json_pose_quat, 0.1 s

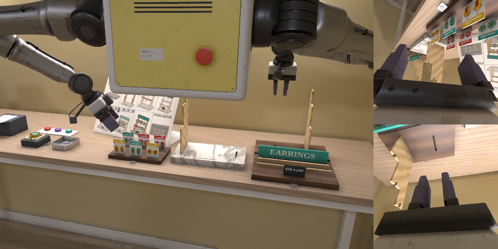R 474 -255 255, 17 -1 -98, 3 100 0, 24. L 266 324 155, 26 -51 -82, 89 45 0, 94. Base. Camera -703 -172 508, 92 21 -32, 23 -97 0
{"right": {"position": [0.474, -0.255, 0.255], "rotation": [0.087, 0.013, 0.996, -0.004], "gripper": 0.024}, "left": {"position": [0.266, 0.324, 0.155], "rotation": [0.256, 0.501, 0.812, -0.156], "gripper": 0.094}, "base": [0.000, 0.000, 0.000]}

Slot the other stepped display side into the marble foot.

{"right": {"position": [0.488, -0.309, 0.254], "rotation": [0.087, 0.013, 0.996, -0.005]}}
